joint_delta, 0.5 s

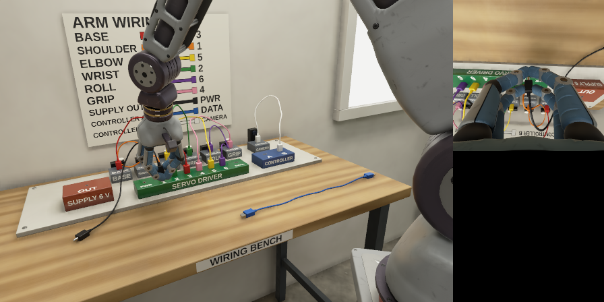R joints 23 27 113 -21 27 -48, 799 -257 97, 17 -25 -95, 74 68 -4, 0, tips 18 -4 145, 18 6 145, -18 12 146, -18 -13 146. Torso joints 380. Camera 481 345 376, 24 -91 -34, -97 -24 -4

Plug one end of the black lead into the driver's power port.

R500578395502501526501t500526482i500463472m500459472r500540473
